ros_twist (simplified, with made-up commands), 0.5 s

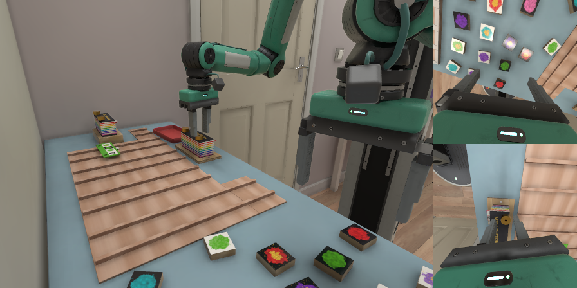R 342 -389 86, 0 0 -100, 100 1 0, 38. L 496 66 138, 0 0 -100, 0 -100 0, 110. Base. Camera 816 143 304, -67 -66 -34, -70 71 0

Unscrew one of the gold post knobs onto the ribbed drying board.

right_twist: {linear: {x: 0.000, y: 0.001, z: -0.020}, angular: {x: -0.01, y: 0.00, z: -0.85}}
right_gripper: {position: 0.038}
left_twist: {linear: {x: 0.000, y: 0.001, z: 0.000}, angular: {x: 0.00, y: 0.00, z: 0.00}}
left_gripper: {position: 0.110}
cmd_vel: {linear: {x: 0.000, y: 0.000}, angular: {z: 0.000}}
